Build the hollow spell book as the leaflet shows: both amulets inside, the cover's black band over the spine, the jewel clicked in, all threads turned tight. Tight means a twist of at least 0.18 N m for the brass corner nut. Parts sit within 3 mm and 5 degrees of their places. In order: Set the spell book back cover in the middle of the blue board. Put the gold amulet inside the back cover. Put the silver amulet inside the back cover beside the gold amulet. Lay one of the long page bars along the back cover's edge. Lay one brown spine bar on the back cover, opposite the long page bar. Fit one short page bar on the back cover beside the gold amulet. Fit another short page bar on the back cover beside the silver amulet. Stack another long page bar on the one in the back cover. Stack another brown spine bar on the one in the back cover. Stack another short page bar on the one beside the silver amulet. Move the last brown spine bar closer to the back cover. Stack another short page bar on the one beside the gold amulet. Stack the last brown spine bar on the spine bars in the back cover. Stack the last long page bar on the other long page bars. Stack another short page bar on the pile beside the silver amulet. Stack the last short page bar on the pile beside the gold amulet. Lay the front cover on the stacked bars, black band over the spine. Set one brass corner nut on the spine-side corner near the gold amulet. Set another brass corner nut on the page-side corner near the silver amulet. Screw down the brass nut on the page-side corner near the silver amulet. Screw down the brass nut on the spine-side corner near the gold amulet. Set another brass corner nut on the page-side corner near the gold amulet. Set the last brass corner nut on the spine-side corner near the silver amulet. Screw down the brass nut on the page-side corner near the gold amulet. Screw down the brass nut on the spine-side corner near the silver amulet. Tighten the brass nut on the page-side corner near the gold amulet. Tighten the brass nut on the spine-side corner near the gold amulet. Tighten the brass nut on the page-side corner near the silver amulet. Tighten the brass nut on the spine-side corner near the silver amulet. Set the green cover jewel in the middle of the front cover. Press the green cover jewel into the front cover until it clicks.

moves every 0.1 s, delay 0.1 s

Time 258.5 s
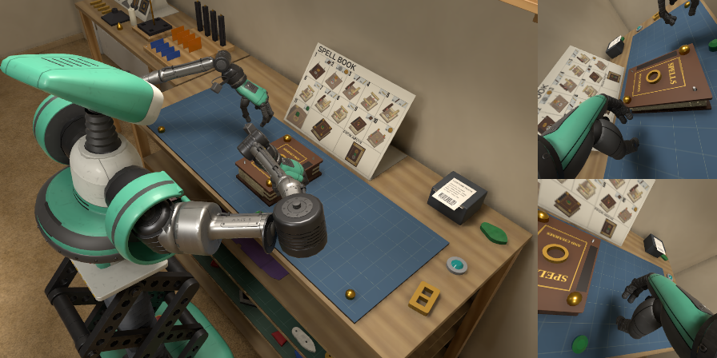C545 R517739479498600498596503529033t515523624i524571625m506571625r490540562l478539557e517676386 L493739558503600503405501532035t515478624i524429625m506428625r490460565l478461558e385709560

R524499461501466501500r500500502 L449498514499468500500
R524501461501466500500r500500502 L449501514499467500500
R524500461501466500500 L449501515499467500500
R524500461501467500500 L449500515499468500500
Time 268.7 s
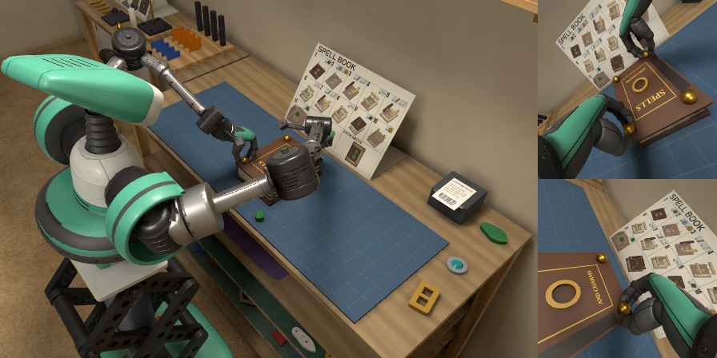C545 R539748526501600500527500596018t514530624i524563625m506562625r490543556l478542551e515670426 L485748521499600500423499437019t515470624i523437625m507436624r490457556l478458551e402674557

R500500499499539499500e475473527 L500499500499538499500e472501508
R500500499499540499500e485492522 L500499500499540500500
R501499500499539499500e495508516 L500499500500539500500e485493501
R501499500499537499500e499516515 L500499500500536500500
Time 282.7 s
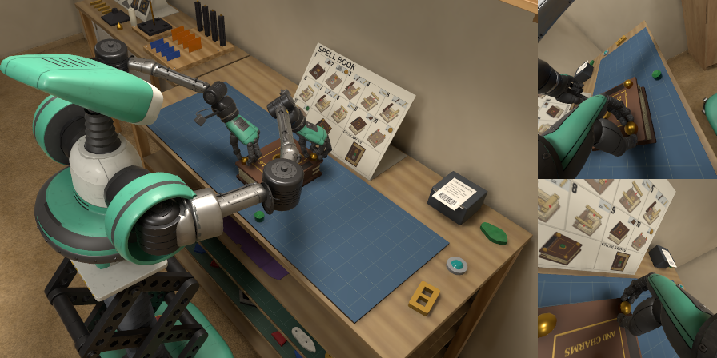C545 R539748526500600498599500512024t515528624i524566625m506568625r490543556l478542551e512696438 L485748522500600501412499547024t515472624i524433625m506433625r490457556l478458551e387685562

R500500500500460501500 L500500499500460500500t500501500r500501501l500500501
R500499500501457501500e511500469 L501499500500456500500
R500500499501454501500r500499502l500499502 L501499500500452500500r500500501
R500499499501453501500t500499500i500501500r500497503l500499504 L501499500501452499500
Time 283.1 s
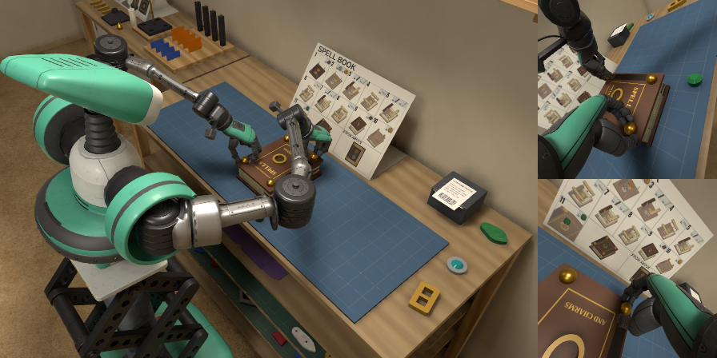C545 R538748527501600498575501566025t515527624i524566625m506568625r490543556l478542551e517696425 L485748521499600501401499489024t515472624i524434625m506433625r490458557l478458552e389682562

R501499500501454501500r500499505l500499503 L500499500501453499500e536499491
R501499501501455501500r500499503l501499505 L500500500500454500500
R501499501501455501500i500501500r500500502l501499504 L500500501500454501500
R501500500501454501500r500500502l501499503 L500501500500454501500e541505482
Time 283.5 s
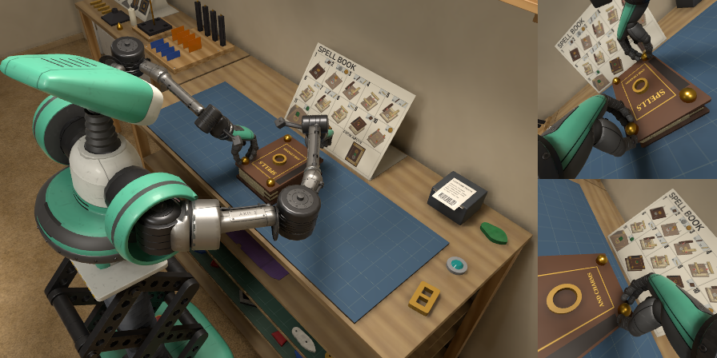C545 R539748526502600499516501599026t515526624i524566625m506568625r490541560l478540555e518699420 L485748521500600500430500428024t515473624i524434625m506434625r490457557l478458552e403683558

R501500500501453500500t499501500r500500502 L500500500500453501500
R500500501500455500500t499500500i500498500m501497500r500499505l500500502 L500500499500455501500t500496500i500502500m501503500r500503509l501503508e535496479
R499500501500465500500i500496500m501495500 L499500499500466501500t500496499i499500500m501501500e527489481
R498499500500479500500 L499499500500479501500t501492498i499502499m500502499r500501505l501501505
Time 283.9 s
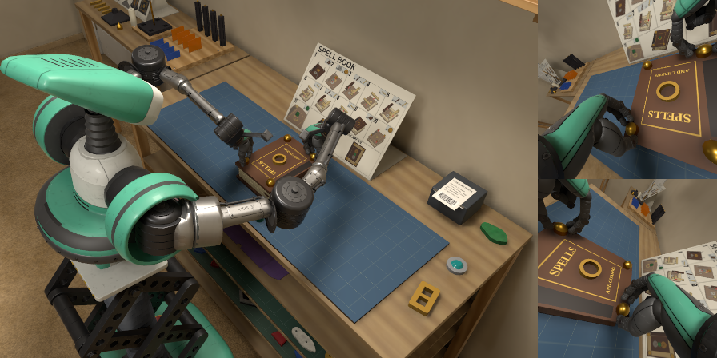C545 R539748526501600501451500587027t515525624i524567625m506567625r490540563l479539559e514701433 L485748521500600499490499400023t515472625i524434625m506434625r490458559l478459553e418684550

R498498500500497500500t500506499i500501500m500500499r500501500l501500500 L499499500500497501500t501489497i499504499m500504498r500499498l500499498
R499500500499514500500t501510498i499500500m499500499r500500497l501500498 L500500500500514500500r500500497l501500497e492494505
R500500500499531500500t501514497i499498499m499498498r500500497l501500497 L500500500500531500500i499505499r500500497l501500498
R499500500500542500500r500500497e518500456 L500499500500542500500r500500497l501499498
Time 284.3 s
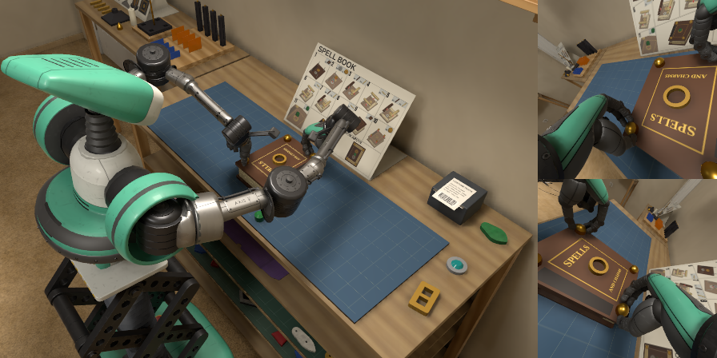C545 R539748527501600501441500581025t514525625i524565625m507564625r490540566l479539560e512701436 L485748521499600500502500400020t515470624i524435625m506436624r490459563l479460557e421682548

R497499501501545500500t502512497i500496499m500497499r500500497l501500497 L499499500500545500500l500500498
R497499501501544500500r500500497 L499499501500544500500r500500497l500500498e464495517
R497500501500544500500t504510498r500500497l500500498 L500500500499544500500l500500498
R497500501500545500500m500496499r500500497l500500498 L500500500499544500500t501490497i500504499r500499497l500499498e461500514
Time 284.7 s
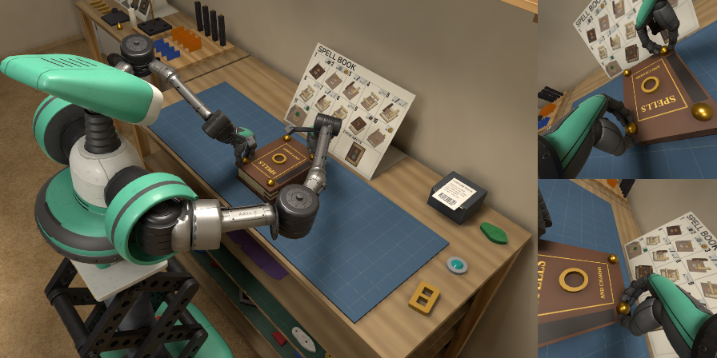C545 R539748526502600500503500600019t512529624i524564625m506563624r490540561l479539555e518699421 L485748521499600501440500420020t515470624i523435625m506436624r490460560l479460554e407678556

R498500501500547500500t505509498l500500498e499494506 L500499500500545500500
R498501501500548500500i499495499r500501497l500501498 L499500500500548500500
R498501501500548499500 L499500500499548500500r499499499l500499499e471501506
R498500501500545499500 L500500500499544500500
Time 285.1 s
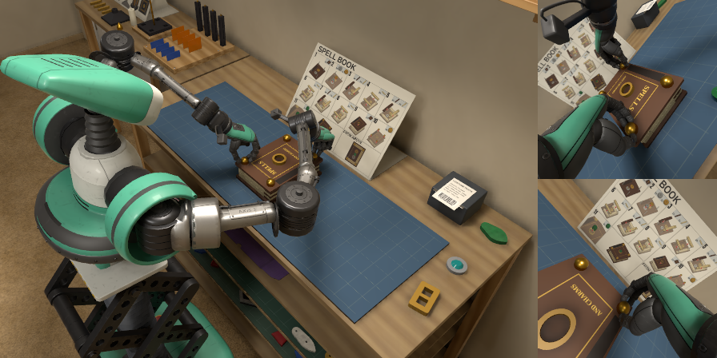C545 R539748526501600499559501581019t513530624i524564625m506564624r490540559l479540553e518697422 L485748521498600502406499467019t515470624i524435625m506436624r490459557l479459552e392679561

R498500501499541499500r500501499l500501499 L500499500499540499500
R499500501499538499500e486497533 L500499500500538499500t501491498m500504499r500499499l500500499
R499500501499537499500 L500500499500537499500
R499499501500538499500t504509498r499502499l500501499 L500500499500538500500e506527502
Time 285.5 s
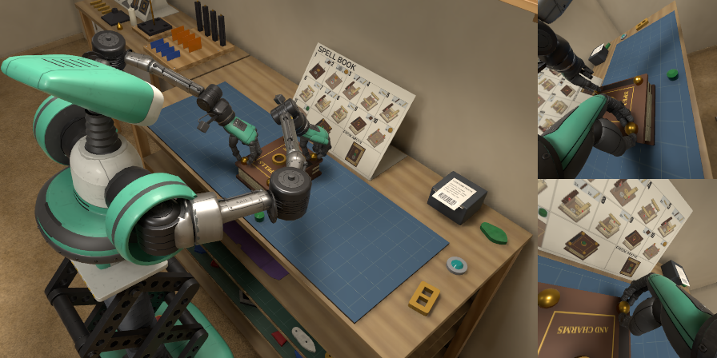C545 R539748526500600498597500524019t513530624i523565625m506564624r490541557l478541552e514696434 L485748522500600502407499536019t515470624i524435625m506436624r490458556l478458551e387680562

R499500501500534499500t502504499i500497499m500498499r500501500 L500500499499534500500t500495499i500502500m500502500
R499499501499526500500t499500500i500499500m500499500r500499500l500499500 L500500499499526500500t500499500i500499500m500499500l500500501
R499499501499516500500t500499500i500501500m500501500l500499501 L500499499500517500500t500501500
R499499500500508499500t500499500i500502500m500501500r500499500 Li500498500m500498500r500501500
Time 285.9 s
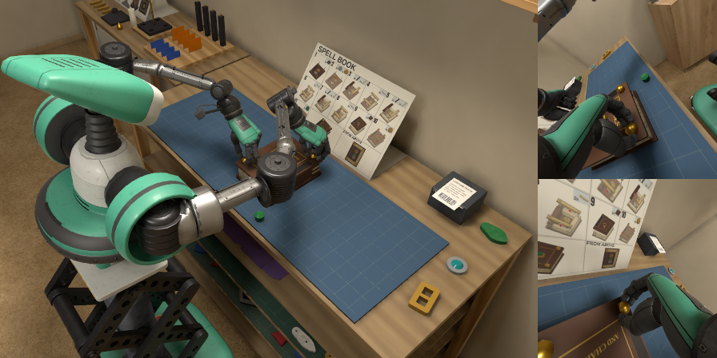C545 R538748526500600499598500481020t514530624i524565625m506564624r490542556l478542551e507697447 L485748522501600501430500572020t515471624i524435625m506436625r490457556l478458551e390689562

Li500499500
hold
Li500501500m500501500
R500500500500496500500 L499500500500496500500t500499499m500501500
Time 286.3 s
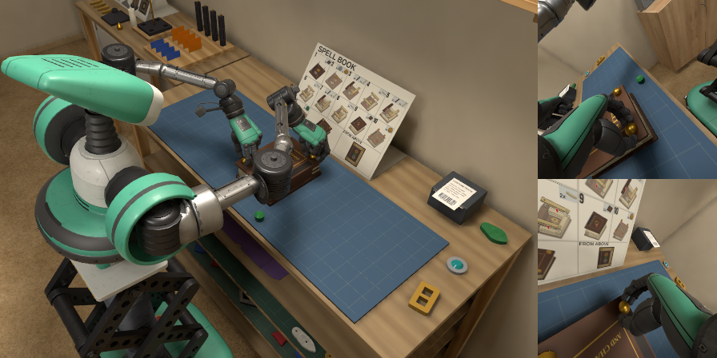C545 R538748526500600498596500471023t513528624i524567625m506566625r490541556l478541552e505697449 L485748522501600501438500579024t515472624i524434625m506434625r490458556l478458552e392689562

R500500500500489500500 L499500500500489500500
R500500500500479500500 L500500500500479500500
R500499500500468500500m500499499e519496471 L500500500501469500500t500499500
R500499499500462500500 L500500499501462500500
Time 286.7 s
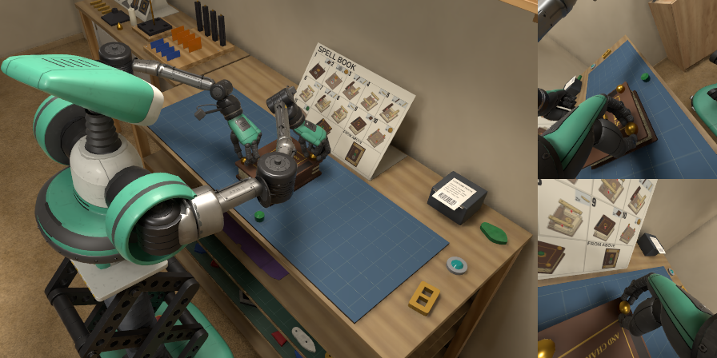C545 R538748527500600498599499487023t513528624i524567625m506566625r490541556l478541552e508697445 L485748522500600501426500567023t515472624i524434625m506434625r490458556l478458552e389688562

R500499499500461501500 L499499499500461500500
R500500499500461501500 L499500499500461500500
R500500500501460500500e513499469 L500500500500460500500
R500500500501457500500 L501500501500455499500m500501499
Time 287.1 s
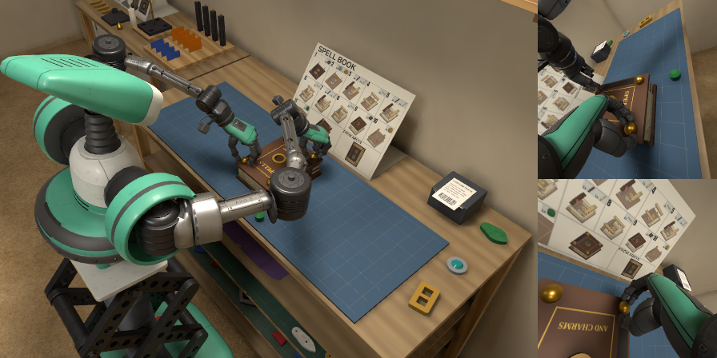C545 R539748526501600498593500536023t513528624i524567625m506566624r490541556l478541552e516696431 L484748521499600502403499525023t515471624i524434625m506434625r490458556l478458552e387682562

R499500500500453501500 L501499501501452499500
R500500499500453501500 L501498500501452500500
R501500499501454500500m500499500 L501499500500453500500
R501500499501455501500 L500500500501454500500e540500487
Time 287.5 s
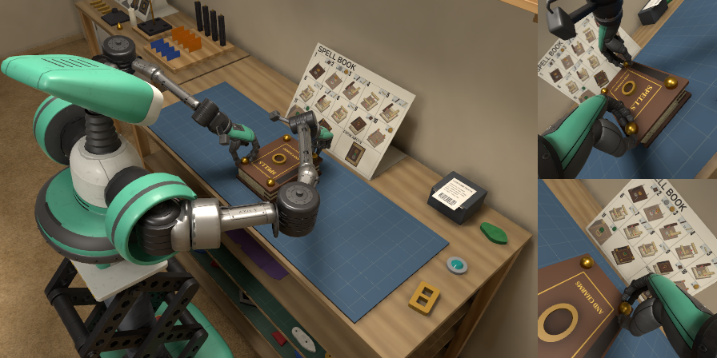C545 R538748527502600498552500586024t513528624i524567625m506566624r490541556l478541552e519697420 L485748522499600501408499461022t515472624i524434625m506435624r490458556l478458552e396683560

R500500500500455501500 L500500500501454501500
R500500500500453500500 L500500500501453501500
R500501500500451500500 L500501499500452501500e540499478
R499500501501456500500t502499500i500496500m500502501r500499510l501498508 L500500500500456501500t500501500i500503500m500503501r500501510l501503508e534484477
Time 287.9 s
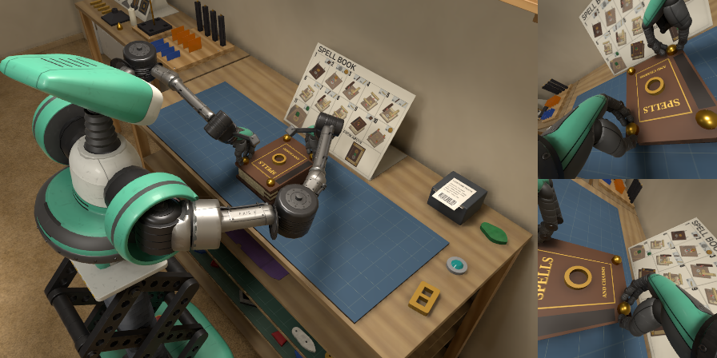C545 R539748526502600500479501598024t513528624i524567625m506566624r490541556l478541552e517701425 L485748522499600500461500408023t515472624i524434625m506435624r490458556l478458552e412685554

R498500501501468500500t502503500i500498500m500500501r500499509l501498507 L500499500500468501500t500497500i500501500m500500501e524482481
R499499500500484500500t502508499i499497499m500498500r500500505l501499504 L500499499500484500500t501492499i499502500m500501500r500500506l501501504e512487489
R499499500500502499500t501512497i499497498m500496498r500501498l501501498 L499500499500502500500t501488497i499503499m500503498r500500497l501499498
R500499500500520499500i499497499r500500497 L499499500500520501500t501490498i499504499r500500497
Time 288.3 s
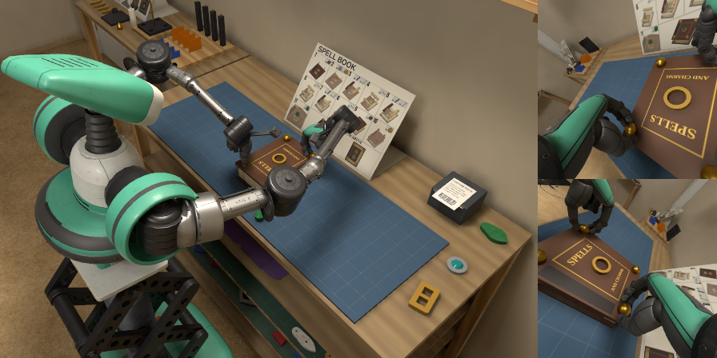C545 R538749526501600502438499578024t515527624i524564625m506566625r490540565l479539558e511700439 L485748521499600499506500400022t515472624i524436625m506435625r490460565l478461559e422679546

R500500499499536499500t501510497i500496499m500495498r500500497l501501498 L499499501500536501500t501490497i499507498m500506498r500500497l501499498
R500499499500545500500r500500497l500500498e517496458 L499499501500545500500r500500497l501499498
R499499500500546500500t501508498l500500498 L499499500500546500500m500505499l500500498
R499499500500545500500m500494498r500500497l500500498 L499499500499544500500t499490498r500499497l500500498
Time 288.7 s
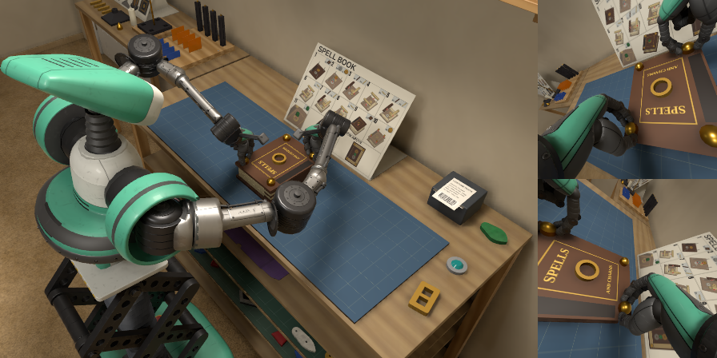C545 R539748526502600500469501595019t515531623i524564625m506566624r490540561l479540556e517701425 L485748522498600500471500404019t516470624i523436625m506436624r490459561l479460556e414676552

R500498500501545500500t502508498l500501498 L499500500499544500500
R500498500501545500500 L499499500499545500500r500499498l500499498
R500498500500546500500r499501498l500501498 L499499500500547500500e462501511
R500498501500549500500 L499500499499549500500r499499498l500499498
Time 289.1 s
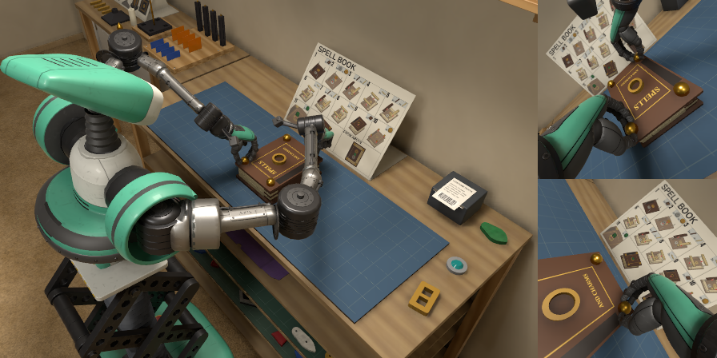C545 R539748526502600500534500594019t515531623i524563625m506566625r491540558l479541553e519696420 L485748522498600501418499443019t516470624i523436625m506436625r490459558l479460553e398677559

R500498501500547499500 L499500499499547500500
R500498501500543499500r500502499 L499500500499542499500
R501498500500539500500 L500499500499538499500
R500498500499538500500 L500499500499537499500
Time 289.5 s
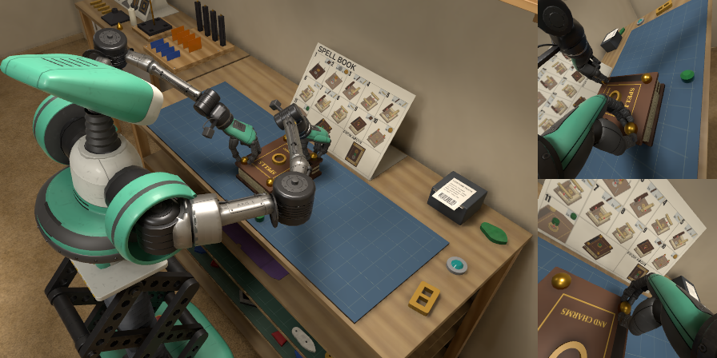C545 R538748527501600499589499545019t515530624i524563624m506565624r490541556l478541551e516696429 L485748522499600502401498515019t515470624i523436625m506436625r490458556l478459551e388677561

R500498500499538500500 L501499499499537500500e504521502
R500498500499537500500t501507498i499497499m500496499 L500499500499537500500t499493498i500504499m500504498r500499500e507529502
R499498500500530500500t500503500i500499500m500498500 L500499500499531499500t500497499i500502499m500502499
R499499499500522500500t500499500i500501500m500501500 L500499499499522499500t500501500i500499500m500499500r500501500
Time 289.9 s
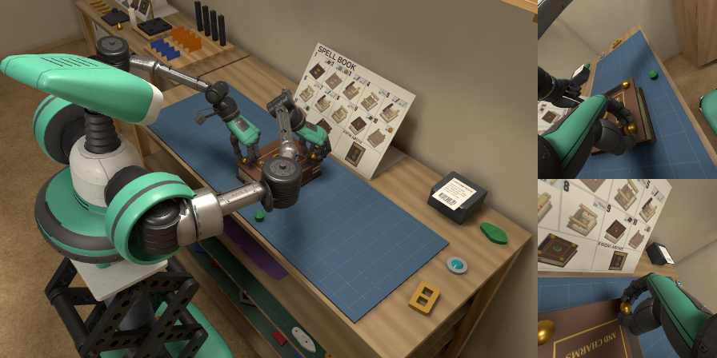C545 R539748527500600499600500492019t515530624i524563624m506565625r490543556l478541551e509696443 L485748522500600502423499564019t515470624i523436625m506436625r490458556l478459551e389685562

R499499499500506500500i500501500 L500499499500506500500i500499500m500499500r500501500
R498499499499490500500m500500499 L499499499500490500500t500501500i500498500m500498500
R499499499499475500500e515496479 L499499499501475500500t500501500i500498500m500498500
R499500499500466500500 L500500500501466500500
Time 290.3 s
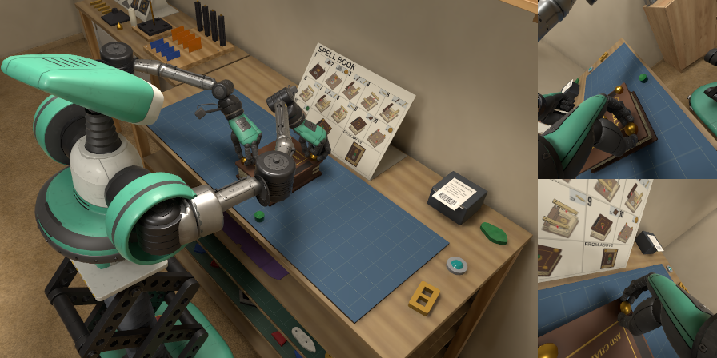C545 R538748527500600498598499480022t515529624i524565625m506567625r490543556l478541551e507697446 L485748522501600501431500572023t515472625i524434625m506434625r490458556l478459551e390688562

R499500499500462501500 L500499500500463500500
R500500499500462501500 L499500499500462500500t500501500r500501502l500501502
R500499500501462500500m500499500e514498468 L499500499500461500500
R500500500501459500500 L500500500500458500500
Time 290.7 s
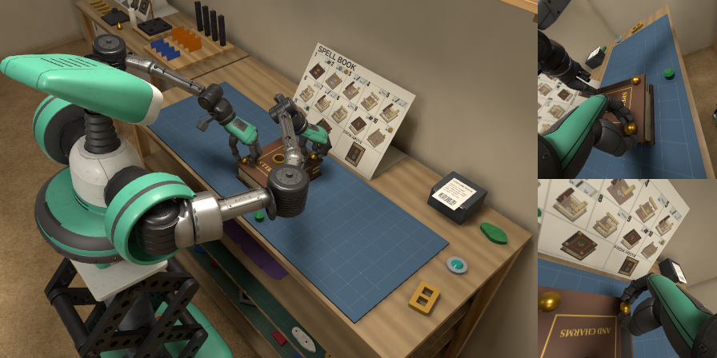C545 R538748526501600498596500526022t515529624i524565625m506567625r490543556l478541551e514696433 L485748522499600502406499534025t515473624i524433625m506433625r490458556l478459551e386682562

R500500500500455501500 L501499500501454500500r500500502l501500502
R500500499500453501500 L501499500501452499500
R501500499501453501500 L501499500501452499500i500501500
R501500499501454501500 L501500500500454500500e540500488
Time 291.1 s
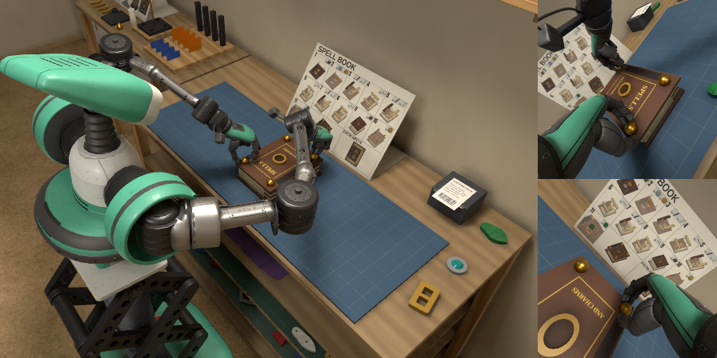C545 R538748527502600498555500583022t515529624i524565625m506567625r490543556l478541551e518697421 L485748522499600501407499464026t515473624i524433625m506432625r490459559l478460554e393681561

R501500500501455500500 L501500500500454500500
R501501500501455500500 L500500500501454501500r500500502l500500501
R501500500500453501500m500499500 L499500500501453501500r500500503l500502503e540505481
R500500501500452501500t499499501i500501501m500500501r500498505l500499504 L499500500500452501500t500499500m500501500r500501506l500501505e538499478
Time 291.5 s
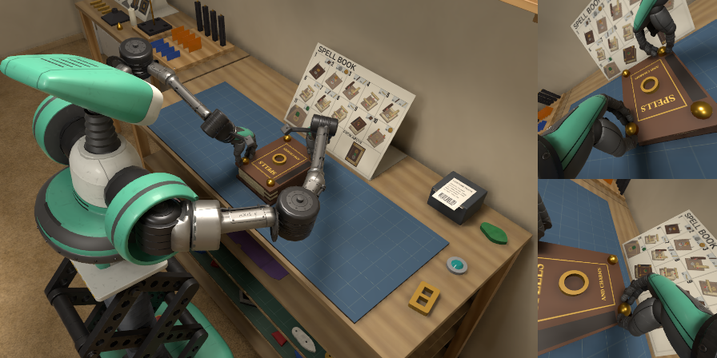C545 R539748526503600500491500600023t516527624i524565625m506567625r490543556l478541551e518701422 L485748522499600500450500413025t515473624i524433625m506432625r490459560l478460555e410682555

R498500501500459501500t499500500i500502500m500501500r500498510l501498508 L500500499500459501500e531491479
R498500501500471501500t500505499i499499500m500499500r500498508 L500499499500472501500t500494499i500502500m500503499r500500502l501500501e521487483
R498500500500485500500t500510497i499497499m500497498r500500502l500500502 L499499499500485501500t501490497i499504499m500504498r500500497l501499498
R498498500500494500500t501512497i499495499m500495498r500500497l500500497 L499499500500494500500t501488497i499505499m500505498r500500497
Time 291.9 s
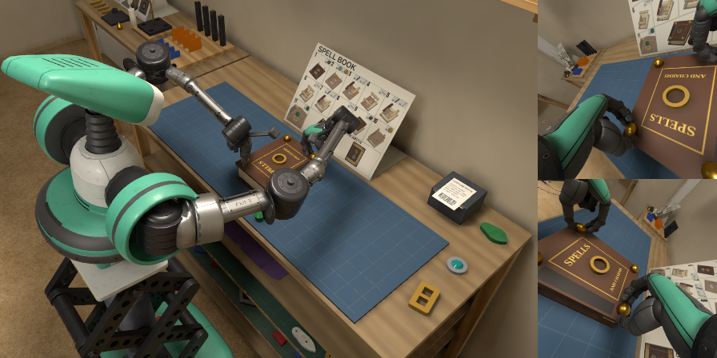C545 R539749526501600502438499578025t515526624i524566625m506567625r490540564l479539558e511701439 L485748521499600500505500400023t515472624i524434625m506434625r490460566l478461559e422680547

Rl501500497 Li499505499r500500497l501500497
Rm500495499r500500497l501501498 Lr500500497l500500498
Rr500500497l501501498 Ll500500498
R499499500499506500500t501506499i500499500m500497500l500500498 L499500500500505500500r500500497l500500498
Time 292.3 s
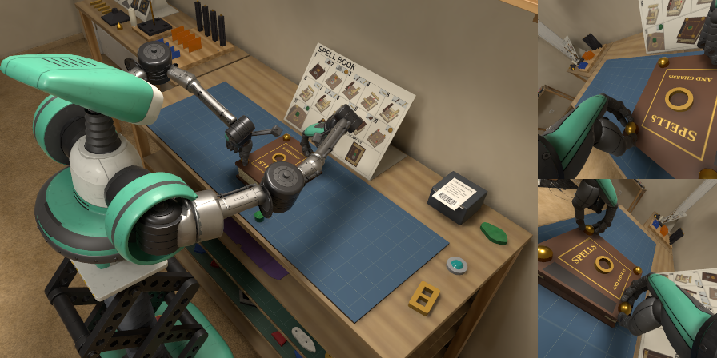C545 R538749526501600502434499575020t515530624i523563625m506565624r490540561l479540555e510700441 L485748521499600500511500401020t515470624i523435625m506435624r490460562l479460556e423680546

R499499500499513500500m500497499r500501497l500500498 L499500500500513500500e493492504
R499500500500526500500l500500498 L499500500500526500500t500491498r500499497l500499498
R499500500500540499500t501508499i500498500m500496499e520502454 L500500500500540501500
R499500499500546500500t501509498i500497500r499501498l500501498 L499500500500546500500
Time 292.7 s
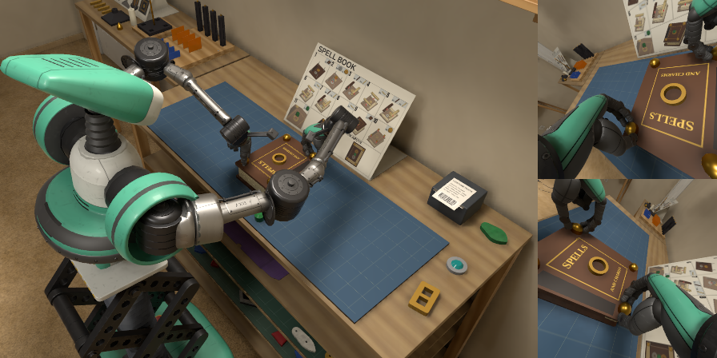C545 R538748526502600501451500587020t515530624i523563625m506565625r490541558l479540553e514702433 L485748521499600500490500400019t516470624i523435625m506436624r490460559l479460553e420677548

R499500499501546500500t501509498i499496499m500494498 L499500500500545500500r500499498l500499498e463494519
R499500500500545500500i499495498r500501499 L499500500500544500500
R499501500500544500500m500493497r500502499e503491494 L500500500500544500500
R500501500500545500500 L500501500500545500500t499490497i500506498m500504499r499498499e461501514
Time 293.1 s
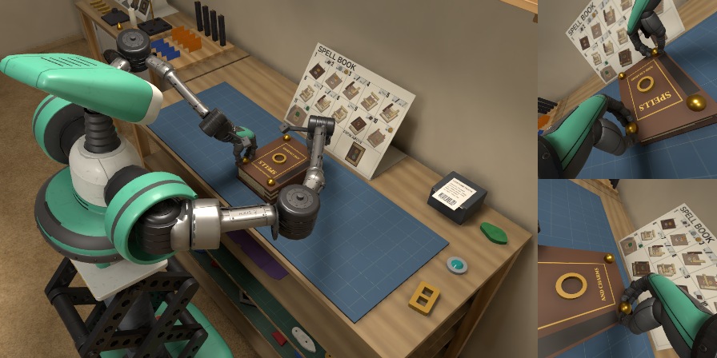C545 R538748526502600499515500599019t514531624i524563625m506566625r490542556l478541551e518698420 L485748522498600501431500428019t516470624i523435625m506436624r490459556l478458551e405675556

R500500499499548500500t503508498 L500500500499547500500
R501500499499549499500 L499500500499548500500e470498507
R501500500499546499500 L499501500500545500500
R500500499499541499500 L499500499500540500500
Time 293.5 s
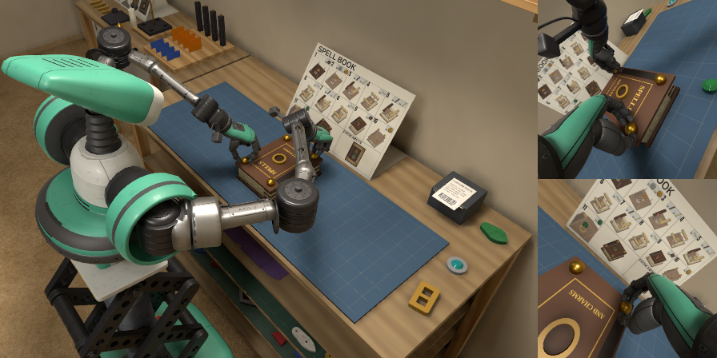C545 R538748527501600499574500567018t515531624i524563625m506566625r490543556l478541551e518696424 L485748522499600502401499488019t515469624i524435625m506436624r490457556l478458551e391675560

R500500499499537499500 L500500500499537500500e496503502
R500499499499536499500 L501500500499535500500
R500499500499536500500 L500500499500535499500e502528504
R500499500499534500500t500507498i499496499m500495498 L500500499500535499500t501492498i499504499m500503499e505540504
